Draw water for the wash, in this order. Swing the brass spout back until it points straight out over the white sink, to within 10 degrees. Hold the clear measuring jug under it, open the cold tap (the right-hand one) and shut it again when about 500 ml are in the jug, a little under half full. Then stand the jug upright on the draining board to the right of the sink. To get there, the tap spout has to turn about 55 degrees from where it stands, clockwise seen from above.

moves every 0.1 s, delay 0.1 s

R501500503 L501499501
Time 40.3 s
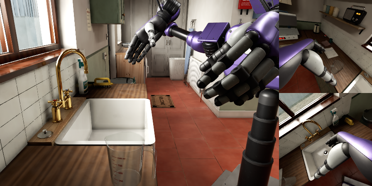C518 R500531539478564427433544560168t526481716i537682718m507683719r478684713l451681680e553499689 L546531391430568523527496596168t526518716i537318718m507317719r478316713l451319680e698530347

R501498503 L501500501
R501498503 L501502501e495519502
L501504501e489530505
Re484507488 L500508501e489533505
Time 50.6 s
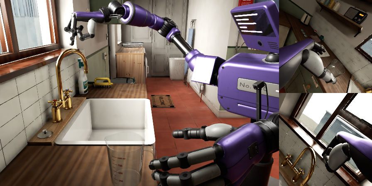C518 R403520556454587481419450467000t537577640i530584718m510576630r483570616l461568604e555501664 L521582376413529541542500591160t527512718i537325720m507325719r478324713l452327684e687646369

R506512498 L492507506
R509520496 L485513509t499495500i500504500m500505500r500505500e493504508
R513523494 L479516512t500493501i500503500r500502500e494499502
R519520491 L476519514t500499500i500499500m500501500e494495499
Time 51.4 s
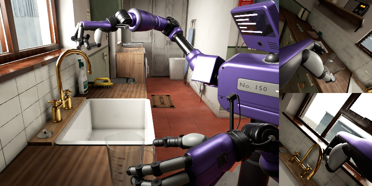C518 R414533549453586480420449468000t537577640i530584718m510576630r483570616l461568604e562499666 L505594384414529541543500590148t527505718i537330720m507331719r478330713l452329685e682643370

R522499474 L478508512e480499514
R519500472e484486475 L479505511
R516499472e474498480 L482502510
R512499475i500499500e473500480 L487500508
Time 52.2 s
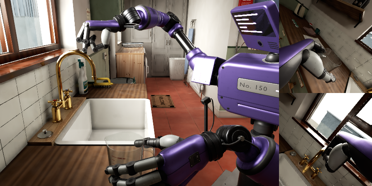C518 R427533527454587482419451468000t537577640i530584718m510576630r483570616l461568604e559491657 L490599391414529541543500590148t527505718i537331720m507331719r478330713l452329685e672642377

R502498500i500499500
Ri500498499
Ri499500500
Ri499502501
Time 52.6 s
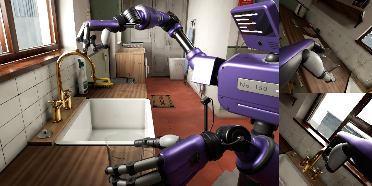C518 R427533526454587481419451467000t537577640i531581717m510576630r483570616l461568604e559491657 L490599391413529541542500591148t527505718i537331720m507331719r478330713l452329685e671642377

R501499502
R500499502i499503501
R500498502
hold
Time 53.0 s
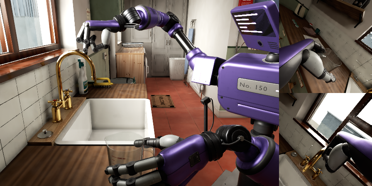C518 R427533526454587481419451467000t537577640i530582717m510576630r483570616l461568604e559491657 L490599391413529541542500591148t527505718i537331720m507331719r478330713l452329685e671642377

Ri500501500
hold
hold
R498501506i500502501 Lt500496500i500504500m500505500r500505500l500504502
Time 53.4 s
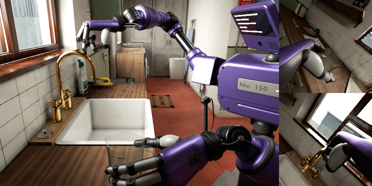C518 R427533526454587481419451467000t537577640i530583718m510576630r483570616l461568604e559491657 L490599391413529541542500591148t527505718i537331720m507331719r478330713l452329685e671642377

R494503513i499503501
R489505522i500499500 Lt500496500i500504500m500505500r500505500l500504502
R485509528 Lt500496500i500504500m500505500r500505500l500503501
R481516531500501500500e486513502 Lt500496500i500504500m500505500r500505500l500504502
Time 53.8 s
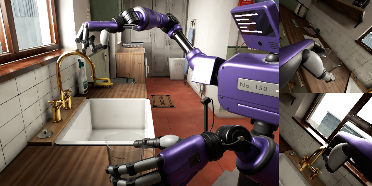C518 R424535531454587481420450467000t537577640i530584718m510576630r483570616l461568604e558495660 L490599391413529541543500590139t527501718i537335720m507336719r478335713l452333687e672642377

R477523531500503501500e484513499 Lt500496500i500504500m500505500r500505500l500506502
R476533519499505503500e475513492 Lt500496500i500504500m500505500r500505500l500505502
R476543506499508503500 Lt500496500i500504500m500505500r500505500l500505502
R478546496500509504500 Lt500496500i500504500m500505500r500505500l500507501
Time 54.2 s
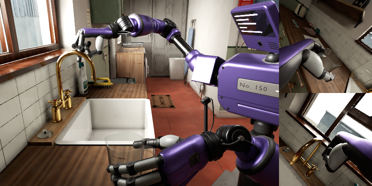C518 R414545542452586481419449470000t537577640i530584718m510576630r483570616l461568604e555503666 L490599391413529541543500591127t527495718i536341720m507343719r478342713l452342690e671642377

R480544493500508505500 Lt499496500i500504500m500505500r500505500l500505500
R484538493500507504500 Lt500496500i500504500m500505500r500505500l500501499
R486532495500506504500e463518478 Lt500496500i500504500m500505500r500505500
R490526495499504503500e469514479 Lt500496500i500504500m500505500r500505500l498494497
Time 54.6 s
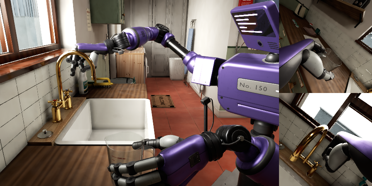C518 R404564540446583487419445480000t537577640i530584718m510576630r483570616l461568604e541513662 L490599391413529541542500591117t526490718i536346720m507349719r478348713l454354694e671642377

R492521496499503502500 Lt500496500i500504500m500499500r500505500l498491497
R494515498499502502500 Lt500496500i500504500r500505500l499492498
R497509499 Lt500496500i500504500r500505500
R500504501500500501500 Lt500501500i501500500r500505500
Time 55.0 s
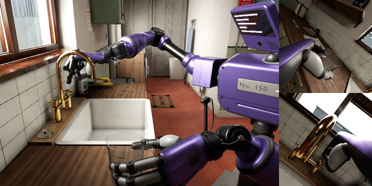C518 R399574538443582490420442486000t537577640i530584718m510576630r483570616l461568604e534518659 L490599391413529540542500591109t526486718i536351720m507350719r479355713l452345691e671642377

Lt500493500i500503500m500503500r500499500l500501500
Lt501483500i500508500m500505500
Lt501476498i500511499m500507499l500501500
R501498502 Li500512499r500502500l500502501
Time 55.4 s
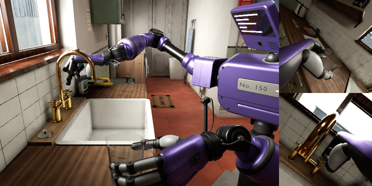C518 R399576538442581490420441486000t537577640i530584718m510576630r483570616l461568604e533520659 L490599391413529541542500591106t526484718i537351720m507352719r478356713l452344691e671642377

Lt501478498i499515499m500508499r500503500
Ll500501500
Lr500503500l500499500
L501496501
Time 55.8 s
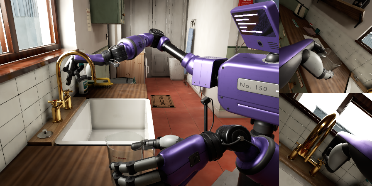C518 R399576538442581490420442486000t537577640i530584718m510576630r483570616l461568604e533520659 L490599391413529541542500591104t527482718i536352719m507352719r478356713l452346692e671642377

L501490501
L500482504
L498477509500501500500
L495477517500502500500
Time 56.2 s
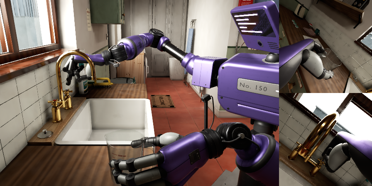C518 R398576538442581490420441486000t537577640i530584718m510576630r483570616l461568604e533520659 L490596392413529541543500590104t527483718i536352719m507352719r478357713l452344691e670641377

L490481527499503500500e483486504
L486489538499505500500e482489509
L484495545500506500500e481494515
L483498548500506501500e480497518
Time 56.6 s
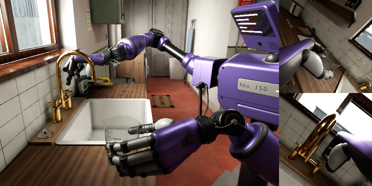C518 R399576538442581490420441486000t537577640i530584718m510576630r483570616l461568604e533520659 L486589403416530545548500588104t527483718i536352719m507352719r478357713l452344691e663635379

L483501549500505500500e480498520
L483501550500506500500e482489512
L482498551500506501500e485473497
L483499549500506501500e486467493
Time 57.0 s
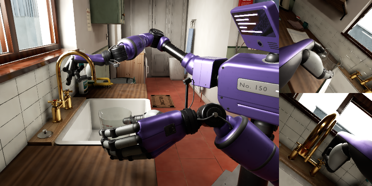C518 R398576538442581490420441486000t537577640i530584718m510576630r483570616l461568604e533520659 L478589425421530553556499583104t527483718i536352719m507352719r478357713l452344691e655632386

L484500548500506500500e485464495
L483500548500506499500e483457495
L483500549499506499500e481451497
L484500548499506499500t499478499i500514500r500503500e481449501
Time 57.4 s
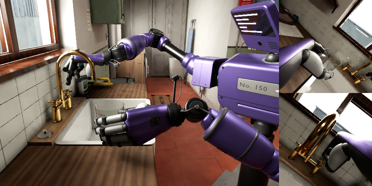C518 R399576538442581490420441486000t537577640i530584718m510576630r483570616l461568604e533520659 L469589447426528561563500577104t527483718i536352719m507352719r478357713l452344691e648616384

L484499547499506499500e480448506
L483499548499506499500e478446512
L483500548499506499500e477446518
R501501502 L483500547499505499500e477450525
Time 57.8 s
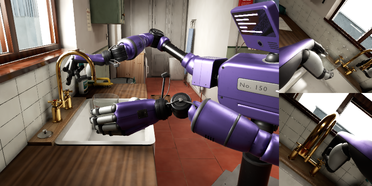C518 R399576538442581490420441486000t537577640i530584718m510576630r483570616l461568604e533520659 L462590470433528568571500570105t525483718i536353719m507353719r478357713l452344691e639595386

R501506502 L484499546498505499500t502477498m500506499e477464532
R501512503 L485499547498504499500e478479537
R500518503 L485500545498503499500
R500518503 L486499541499503499500
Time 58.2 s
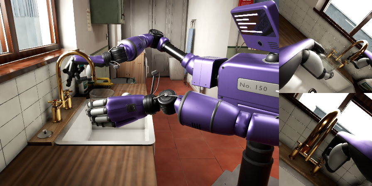C518 R398579538442581490420442486000t537577640i530584718m510576630r483570616l461568604e532521659 L454590491440528575578500562105t526483718i536352719m507353719r478357713l452344691e630579399

R501515503e487505488 L488499535499503499500
R502512502 L491498529499501500500
R502511502 L494498524499500500500
R501511503 L495499519499500500500
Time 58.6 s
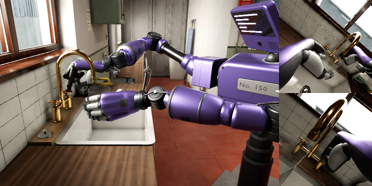C518 R398586538442581490420441486000t537577640i530584718m510576630r483570616l461568604e530526660 L448591507446529579583500556105t526483718i536352719m507353719r478357713l452344691e623575413

R501509503 L496499513e494508518
R502505502 L499499508500500500500e496511513
Le498507507
hold
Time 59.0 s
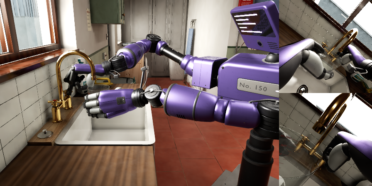C518 R398591538442581490420441486000t537577640i530584718m510576630r483570616l461568604e528529660 L446591513448530580583500555105t526483718i536352719m507353719r478357713l452344691e621576419

hold
hold
hold
hold
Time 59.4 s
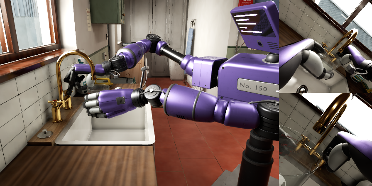C518 R398591538442581490420441486000t537577640i530584718m510576630r483570616l461568604e528529660 L445591513447530580583500555105t526483718i536352719m507353719r478357713l452344691e621576419

R502498503 L504501501
hold
hold
hold
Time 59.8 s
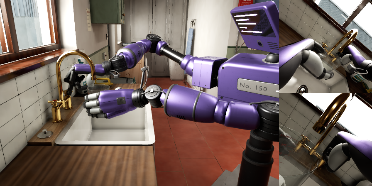C518 R398591539442581490420441486000t537577640i530584718m510576630r483570616l461568604e529529660 L446591513447529580583500556105t526483718i536352719m507353719r478357713l452344691e621577419

hold
R502498511 L503500502
R502497519500498500500e502499502
R501497519499493500500e508492505
R499497519500490500500
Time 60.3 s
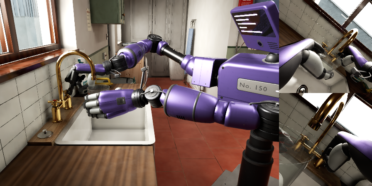C518 R399591541443581487421441483000t537577640i530584718m510576630r483570616l461568604e531530663 L446591513447529580583500555105t526483718i536352719m507353719r478357713l452344691e621577419

R498497521501489500500
R496498521501489500500
R493498520501490500500i499500500
R492498519501492500500
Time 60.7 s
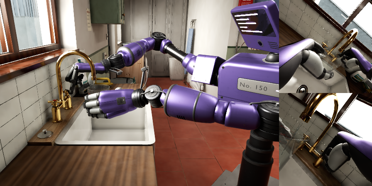C518 R399591545447581475426441467000t537577640i531584718m510576630r483570616l461568604e539527670 L446591513447529580583500555105t526483718i536352719m507353719r478357713l452344691e621577419

R492498517
hold
R495498512501504501500
Ri498505501
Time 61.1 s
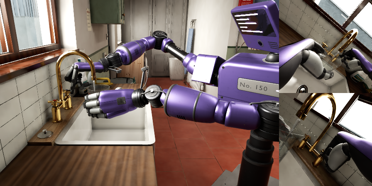C518 R398591547449581472428442462000t537577640i531579717m510576630r483570616l461568604e542525671 L446591513447529580583500555105t526483718i536352719m507353719r478357713l452344691e621577419

Ri498506502
R496498509
Ri498507502
R497498508i497510503
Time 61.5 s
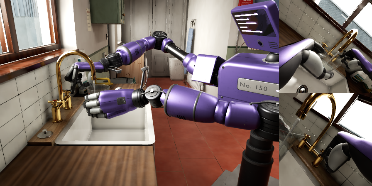C518 R398591547449581473428442462000t537577641i531579716m510576630r483570616l461568604e542525671 L446591513447529580583500555105t526483718i536352719m507353719r478357713l452344691e621577419

R502498504500502501500
R508498501500503501500
R512497504500503500500i497510503
R515497510i498507502
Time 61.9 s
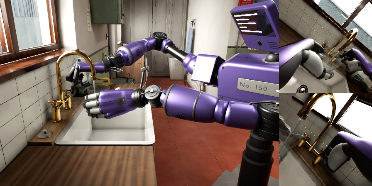C518 R400591547447581474427441465000t537577640i530585718m510576630r483570616l461568604e542526672 L446591513447530580583500555105t526483718i536352719m507353719r478357713l452344691e621577419

R508497517i500499500
R498499523
R488500522i501496499e493493490
R483499516500499499500i500499500e486494485
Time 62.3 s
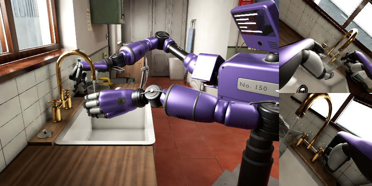C518 R401591555447581474427441465000t537577640i530584718m510576630r483570616l461568604e547525676 L446591513447530580583500555105t526483718i536352719m507353719r478357713l452344691e621577419

R482499504
R484498495
R489498491
R495498492
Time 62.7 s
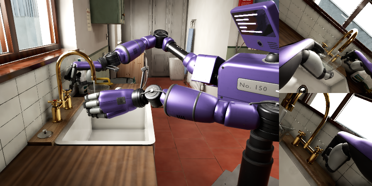C518 R393591555449582474426443464000t537577640i530582717m510576630r483570616l461568604e544522671 L446591513447530579583500556105t526483718i536352719m507353719r478357713l452344691e621577419

R499498496
hold
hold
R501498500500500501500
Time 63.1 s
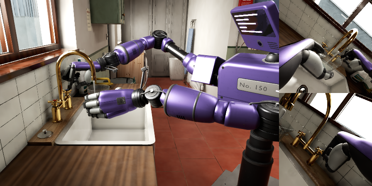C518 R391591554448582474427442465000t537577640i530582717m510576630r483570616l461568604e542523670 L446591513447530580583500555105t526483718i536352719m507353719r478357713l452344691e621577419

hold
hold
hold
hold
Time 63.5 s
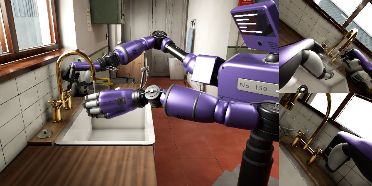C518 R391591554448581474427442464000t537577640i530582717m510576630r483570616l461568604e542524670 L446591513447529580583500555105t526483718i536352719m507353719r478357713l452344691e621577419

R502498500
hold
hold
hold
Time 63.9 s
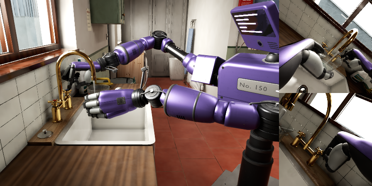C518 R391591553448581474427442464000t537577640i530582717m510576630r483570616l461568604e542524670 L446591513447529580583500555105t526483718i536352719m507353719r478357713l452344691e621577419

Lt503477499i499513500
hold
hold
hold
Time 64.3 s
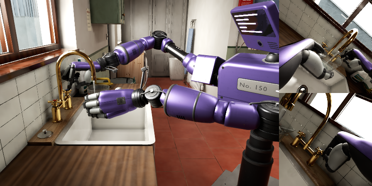C518 R391591553448581474427442464000t537577640i530582717m510576630r483570616l461568604e542524670 L446591513447529580583500555104t527483718i536352720m507353719r478357713l452344691e621577419

hold
hold
hold
Lt501477498i500514499
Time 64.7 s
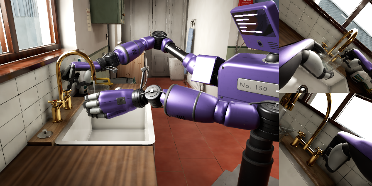C518 R391591553448581474427442464000t537577640i530582717m510576630r483570616l461568604e542524670 L446591513447530580583500555104t527483718i536352720m507353719r478357713l452344691e621577419

hold
hold
hold
hold
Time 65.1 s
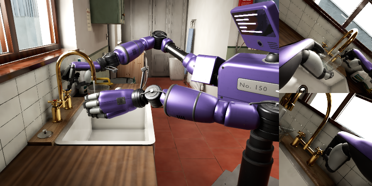C518 R391591553448581474427442464000t537577640i530582717m510576630r483570616l461568604e542524670 L446591513447530580583500555104t526483718i536352719m507353719r478357713l452344691e621577419

hold
hold
hold
hold
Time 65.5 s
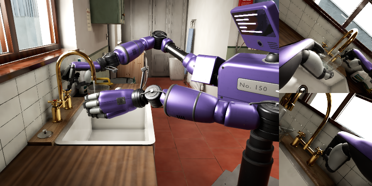C518 R391591553448581474427442464000t537577640i530582717m510576630r483570616l461568604e542524670 L446591513447530580583500555104t526483718i536352719m507353719r478357713l452344691e621577419

hold
hold
hold
hold
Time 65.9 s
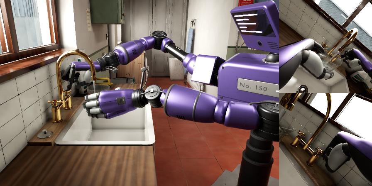C518 R391591553448581474427442464000t537577640i530582717m510576630r483570616l461568604e542524670 L446591513447530580583500555104t526483718i536352719m507353719r478357713l452344691e621577419

hold
hold
hold
hold
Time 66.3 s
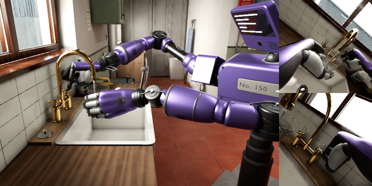C518 R391591553448581474427442464000t537577640i530582717m510576630r483570616l461568604e542524670 L446591513447530580583500555104t526483718i536352719m507353719r478357713l452344691e621577419

Lt500477499r501503499
hold
hold
hold
